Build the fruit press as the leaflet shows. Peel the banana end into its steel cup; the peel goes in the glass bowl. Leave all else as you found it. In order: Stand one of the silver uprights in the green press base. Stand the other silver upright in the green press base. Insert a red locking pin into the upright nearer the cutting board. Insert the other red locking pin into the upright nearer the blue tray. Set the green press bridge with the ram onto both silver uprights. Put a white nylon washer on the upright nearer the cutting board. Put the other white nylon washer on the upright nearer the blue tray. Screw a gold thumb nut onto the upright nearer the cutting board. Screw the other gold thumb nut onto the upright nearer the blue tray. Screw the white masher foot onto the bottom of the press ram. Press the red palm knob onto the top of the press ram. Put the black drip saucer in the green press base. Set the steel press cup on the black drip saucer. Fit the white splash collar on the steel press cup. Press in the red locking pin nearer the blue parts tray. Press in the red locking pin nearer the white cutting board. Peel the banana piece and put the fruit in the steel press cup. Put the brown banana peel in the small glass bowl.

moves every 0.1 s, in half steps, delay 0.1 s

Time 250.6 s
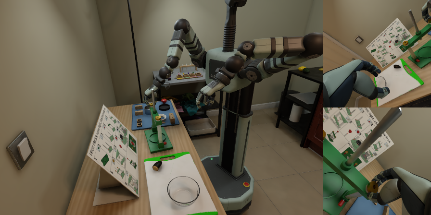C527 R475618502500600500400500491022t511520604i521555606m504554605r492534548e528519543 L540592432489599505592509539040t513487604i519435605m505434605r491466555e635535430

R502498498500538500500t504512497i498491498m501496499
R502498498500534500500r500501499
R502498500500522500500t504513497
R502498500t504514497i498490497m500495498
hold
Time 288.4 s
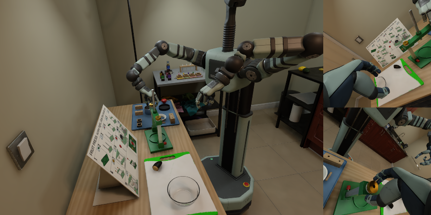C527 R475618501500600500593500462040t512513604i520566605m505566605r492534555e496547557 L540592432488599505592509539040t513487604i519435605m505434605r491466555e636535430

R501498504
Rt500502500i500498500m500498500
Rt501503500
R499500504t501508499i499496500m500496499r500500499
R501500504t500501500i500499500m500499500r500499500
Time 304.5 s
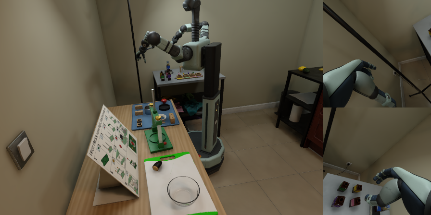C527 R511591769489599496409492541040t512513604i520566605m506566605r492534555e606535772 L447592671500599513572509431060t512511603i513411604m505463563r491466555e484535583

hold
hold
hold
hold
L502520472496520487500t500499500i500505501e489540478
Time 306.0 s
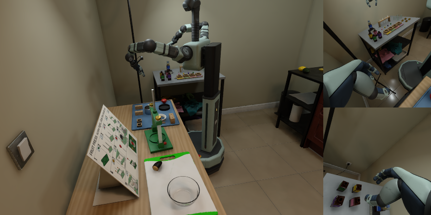C527 R511592770489599495409492541040t512513604i520566605m506566605r492534555e606535772 L453619636548583472489474404025t512488604i513437605m505463562r491466555e472545592

L513560429489556468500t500498500
L515562429489556468500m500500501
L517562430489556468500
L517562430487556468500
L515560427487556466500
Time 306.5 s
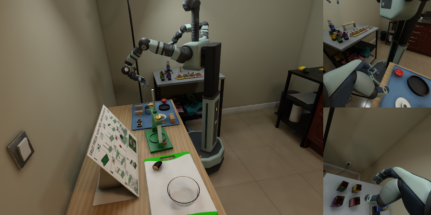C527 R511592770489599495409492541040t512513604i520566605m506566605r492534555e607535772 L456635616548563440438477425022t513485604i513437605m505463562r491466556e462552626

L515562425487556466500e499584601
L517562426489554468500
L519560428489552468500
L516554436490546472500
L510532461494530483500
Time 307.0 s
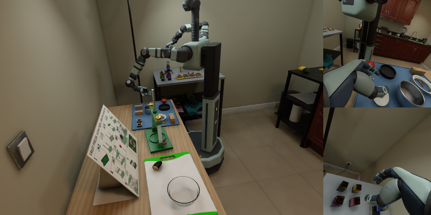C527 R512592770489599495409492541040t512513604i520566605m506566605r492534555e607535772 L460650597529543415406496466022t513485604i513437605m505463562r491466556e463576647

L504512484
hold
hold
L502498498
hold
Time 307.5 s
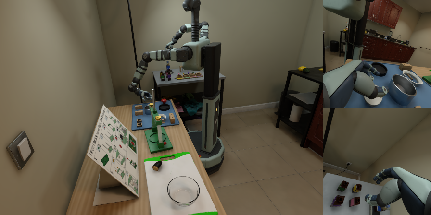C527 R512592770489599495409492541040t512513604i520566605m506566605r492534555e607535772 L460653593524541412403500474022t513485604i513437605m505463562r491466556e464578649

hold
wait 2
L506522501
L510544503
L508552503
L506546503500500500500
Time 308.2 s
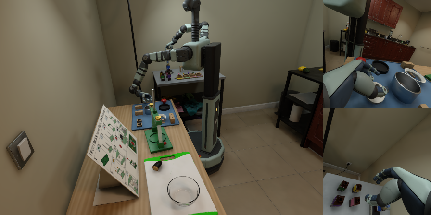C527 R511592770489599495409492541040t512513604i520566605m506566605r492534555e607535772 L461661594524541412403500474022t513485604i513437605m505463562r491466556e464584647

L504536503
L504526501
hold
L502502498
hold
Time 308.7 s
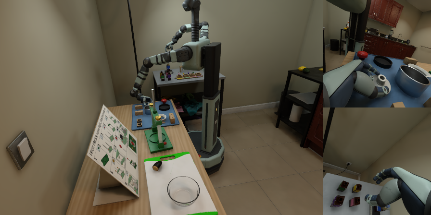C527 R511592770489599495409492541040t512513604i520566605m506566605r492534555e607535772 L462665594524541412403500474022t513485604i513437605m505463562r491466556e465589646

hold
hold
hold
L500500500
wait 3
Lt500496500i500503500
Lt500495500i500505500
Lt500495500
Lt500496500i500504500
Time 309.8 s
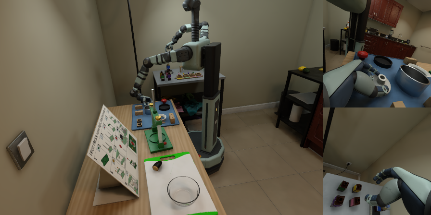C527 R511592770489599495409492541040t512513604i520566605m506566605r492534555e607535772 L461665594524541412403500474017t513481604i513440605m505463562r491466556e465590646

Lt500496500i500504500
Lt500496500i500504500
Lt500496500i500505500
Lt500496500i500505500
Lt499500500i500501500
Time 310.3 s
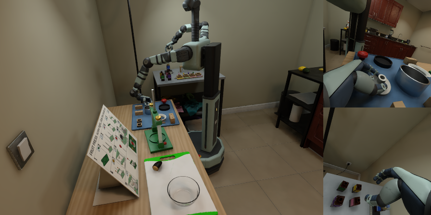C527 R512592770489599495409492541040t512513604i520566605m506566605r492534555e607535772 L462665595524541412403500474010t513476605i513444606m505463562r491466556e465590646

Lt500495498i500506498m500500499r500500499
Lt500490497i501511497m500500497r501500497
Lt500492498i501508498
Lt500494498i501507498m500500497
Lt500495499i500505499m500500497r500500498
Lr500500498
Lt501493498i501507498m500500497r500500498
Lt501491498i501508498r500500498
L500496498t501492498m500500498r500500498
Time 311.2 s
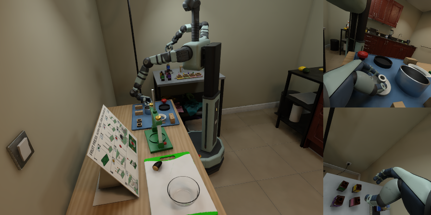C527 R512592770489599495409492541040t512513604i520566605m506566605r492534555e607535772 L462665595524541412403500474009t513476604i513445605m505463556r492466551e465590646

L500488498t500495499i500505499m500500498r500500498
L502480498r500499499
L504474499i501506498
L508464501
L516450504m500500501r499499499
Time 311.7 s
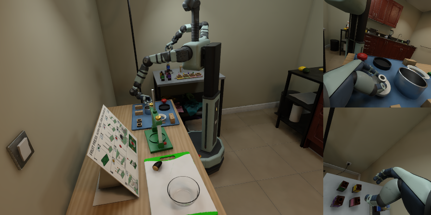C527 R511592770489599495409492541040t512513604i520566605m506566605r492534555e607535772 L462661594524541412403500474009t513476604i513446605m505463554r492466549e464584648

L537454512
L565474522
L581492528
L579498528
L556500519i501505499
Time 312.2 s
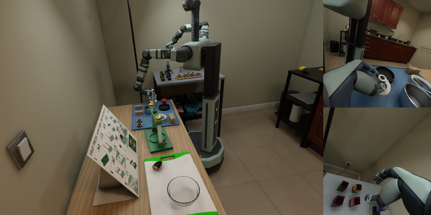C527 R512592770489599495409492541040t512513604i520566605m506566605r492534555e607535772 L475654600523541412403500474009t513476604i513446605m505463555r491465548e465571651

L527500508
hold
Lt501494499i500506499
hold
hold
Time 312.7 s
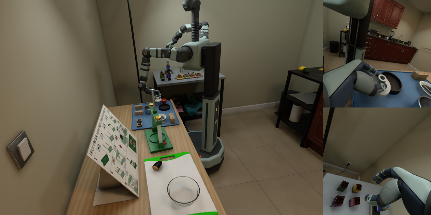C527 R511592770489599495409492541040t512513604i520566605m506566605r492534555e607535772 L480654602524541412403500474009t513476604i513445605m505463555r491465548e465570651

B500500501
B499501508
B497502523
B495504540
B493506553
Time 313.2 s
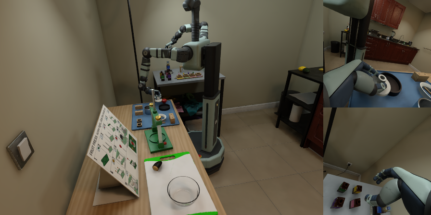C527 R505592766489599494407492535040t512513604i520566605m506566605r492534555e600535773 L484654596529541413405500468009t513475604i512445606m505463555r491465548e466570643

B492507564
B491508571
B491508573
B491507569
B492506563
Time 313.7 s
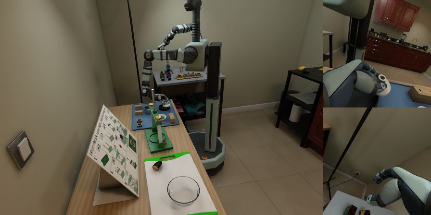C527 R485592741491599493401492514040t512513604i520566605m506566605r492534555e573535769 L502654571547541422414500448009t513475604i512445606m505463555r491465548e475570611

B493505553
B495504538
B497503522
hold
hold
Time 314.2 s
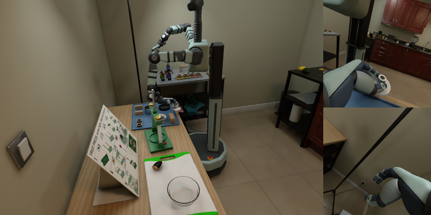C527 R475592723492599491400492499040t512513604i520566605m506566605r492534555e560535765 L516654557558541430423500436009t513475604i512445606m505463555r491465548e482570596

hold
hold
hold
hold
hold
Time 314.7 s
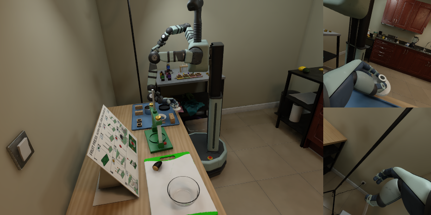C527 R475592724492599491400492499040t512513604i520566605m506566605r492534555e561535765 L516654558558541429423500436009t513475604i512445606m505463555r491465548e482570596

hold
hold
L490492472500516500500
L480484442500532500500
L472476421500546500500
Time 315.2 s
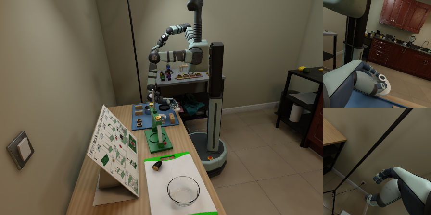C527 R475592724492599491400492499040t512513604i520566605m506566605r492534555e561535765 L513652550547541422414500448008t513475604i512445606m505463555r491465548e482570600

L469472408500556502500i501508498
L470472404500562502500
L472472405500566500500t500492498i501509497m500499499e504510541
L476474407500566500500t501491497i502510497r500499499
L478474408500568500500t501489497i502511497m500499498
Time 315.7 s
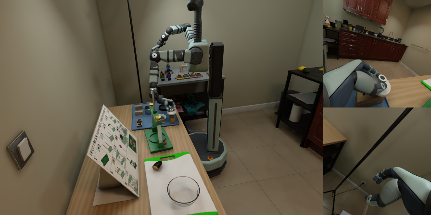C527 R475592724492599491400492499040t512513604i520566605m506566605r492534555e561535765 L503645525499542409400500502008t513475604i513446605m505462554r491464548e483572612

L480474408500568502500t501488496i502512496
L482474408498568500500t501487496i502514495e502540512
L487478415498566500500e506568511
L489480424500566500500i502513496e509582497
L493480428502568502500e506582471
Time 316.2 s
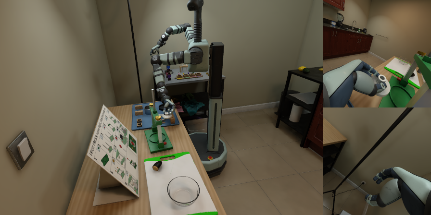C527 R475592724492599491400492499040t512513604i520566605m506566605r492534555e561535765 L497639504447541426418501558008t512475604i513446605m505462553r491464547e484584614

L496480431500568502500e508586445
L500482433500568502500e524614433
L500482435500566502500e548636422
L499484441500564502500
L500486445500560500500e542554355
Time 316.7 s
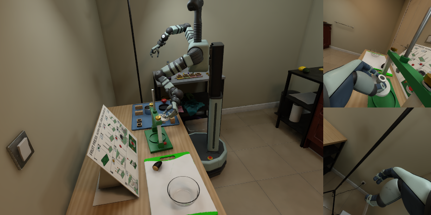C527 R475592724492599491400492499040t512513604i520566605m506566605r492534555e561535765 L494635491417541463459500591008t512475604i513446605m505462553r491464547e492612595

L505488454502558500500e522472317
L508488463502554500500e520410305
L511488469500552502500e534394327
L512490475500550502500e550424368
L513488482500544502500e551464415
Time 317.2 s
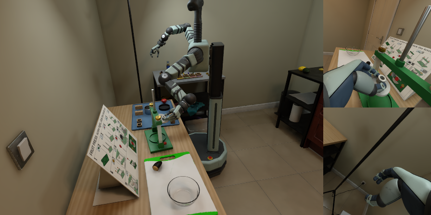C527 R475592723492599491400492499040t512513604i520566605m506566605r492534555e561535765 L495633483410542510510499599008t512475604i513446605m505462553r491464547e501596553

L511490492498526500500
L507494497500510500500t503489497i502511496
L502498502t502494499i501507498
Lt502495499i501506498m500500501
Lr500501501
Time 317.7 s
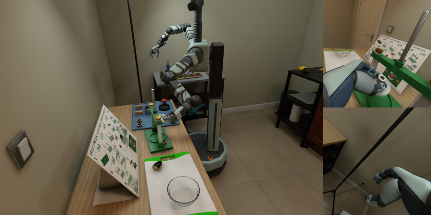C527 R475592724492599491400492499040t512513604i520566605m506566605r492534555e560535765 L496632483411542517518499598009t513476604i513446605m505462553r491464547e505595548

Li500505499m500501501
Lm500501501
L504496503
hold
hold
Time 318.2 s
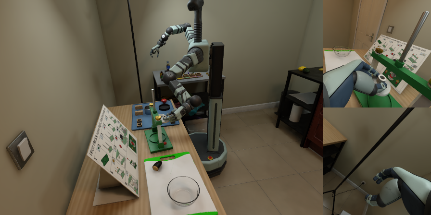C527 R475592724492599491400492499040t512513604i520566605m506566605r492534555e560535765 L496632483411542517518499598008t513475604i513445605m505463554r491465548e505595548

L504502503
L503518507
L500532512498496502500
L486528510498488500500
L473514504500480500500
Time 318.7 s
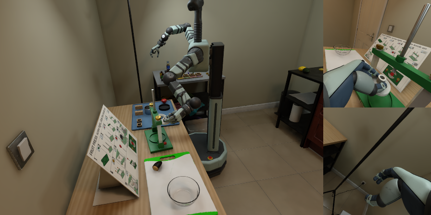C527 R475592724492599491400492499040t512513604i520566605m506566605r492534555e560535765 L495637484410542513514500599008t513475604i512445605m505463554r491465548e504598550

L464504501500476500500
L462500498500476500500
L462498498500474500500t500494499i501508498
L466498497500476502500t500493498i502509497
L480498499500484502500t500491498i502510497m500499499r500499499
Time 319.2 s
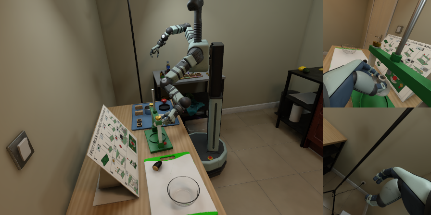C527 R475592724492599491400492499040t512513604i520566605m506566605r492534555e560535765 L484638482409541493492500600008t513475604i513446605m505463554r491465548e499614572

Lt500492498i501508498
Lt500494499i500506499
Lt501495499m500500501r500500501
hold
hold
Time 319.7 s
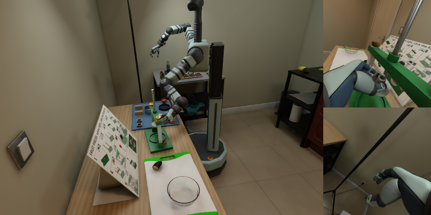C527 R475592724492599491400492499040t512513604i520566605m506566605r492534555e561535765 L484638482409541491490500600009t512475604i513446606m505462554r491464548e499615575

hold
L498492502498500502500
L494486501e503508507
L496488501
L500494500500500502500
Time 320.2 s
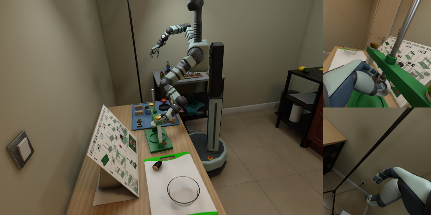C527 R475592724492599491400492499040t512513604i520566605m506566605r492534555e561535765 L483636482409541491490501600009t513475604i513446606m505462554r491464548e499616576

hold
hold
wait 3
L504496503
L504494503
L504492503
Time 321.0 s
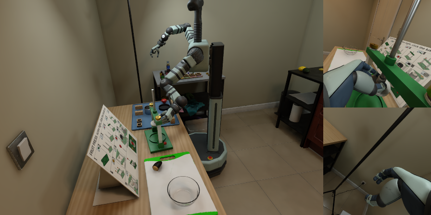C527 R475592724492599491400492499040t512513604i520566605m506566605r492534555e560535765 L483636482409540491490501600009t513475604i513446606m505462554r491464548e499615576

L502490500
L502488500
L502488500
L502488500
L502490500
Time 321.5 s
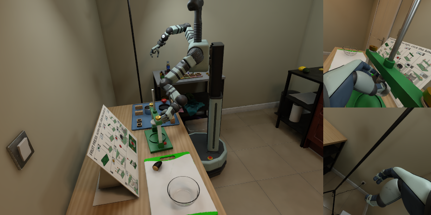C527 R475592724492599491400492499040t512513604i520566605m506566605r492534555e560535765 L483633482409540491490501600009t513475604i513446606m505462554r491464548e498615575

L504492503
L502498502t501493498i501508497
Lt502492498i502509497r500500499
Lt502491498i502510497m500500499
hold
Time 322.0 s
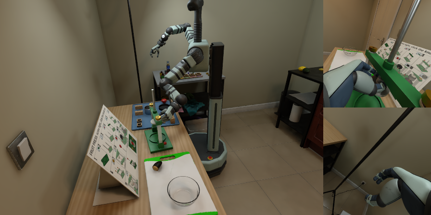C527 R475592724492599491400492499040t512513604i520566605m506566605r492534555e561535765 L483633482409540491490501600008t512475604i513446605m505462554r491464548e498615576

hold
hold
L504498503500494498500t501490497i501511497r500500499
L504498503501488496500t501492498i501510498
L503498505501478494500t501493498i501508498
L501498506501472496500t501494499r500500501
